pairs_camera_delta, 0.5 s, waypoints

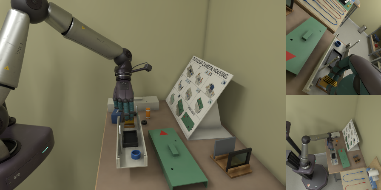R -55 81 782, 0 93 37, 9 37 -93, 12, tips 15 34 124, 24 61 125, 6 61 125, -10 43 56, -22 41 51. Base. Camera 455, 0 -93 -35

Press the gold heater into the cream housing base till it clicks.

position x=+0 y=+4 z=+1 rotation rx=+1.9 ry=-0.3 rz=+0.0 grip=-12 thumb thumb_x=+3 thumb_y=+25 thumb_z=-11 index index_x=-2 index_y=-13 index_z=-5 middle middle_x=-1 middle_y=-13 middle_z=-6 ring ring_x=+0 ring_y=+0 ring_z=+0 little little_x=+0 little_y=+0 little_z=+0
